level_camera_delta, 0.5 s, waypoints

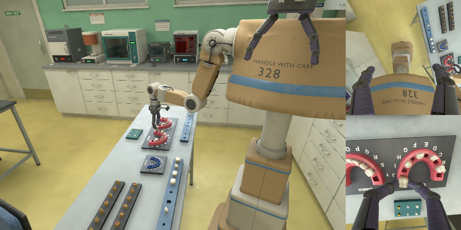R -119 610 1025, -2 100 -6, -26 -6 -97, 15, tips 0 -16 145, 0 16 145. L 261 103 493, 0 100 0, -88 0 48, 126, tips 0 75 146, 0 -74 147. Base. Camera 679, -1 46 89, 100 3 0

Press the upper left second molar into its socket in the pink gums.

R498511499499500500485t500526487i500464478 L500500500 B500500500
